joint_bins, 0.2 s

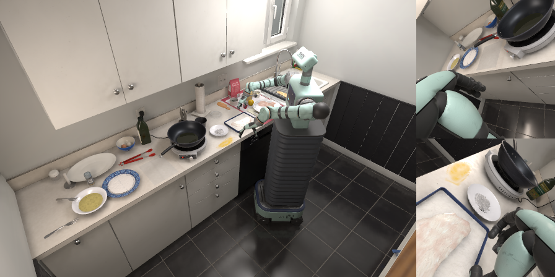R joints 6 61 -15 117 83 -69 14, 389 -300 123, 0 0 -100, 80 60 0, 28, tips 13 11 91, 13 68 91, 6 37 62. L joints -11 123 8 124 100 -47 61, 397 361 332, 0 0 -100, -100 0 0, 81, tips 13 10 103, 18 -89 104, 3 -89 105. Torso joints 432. Base. Camera 561 1630 1322, 6 -78 -62, -100 -4 -3

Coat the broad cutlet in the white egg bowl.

140 113 112 118 114 125 130 91 128 128 128 128 128 128 128 128 128 127 128 128 128 128 129 128 255 128 128 128 128 128 128 128 128 128 128 128 128 128
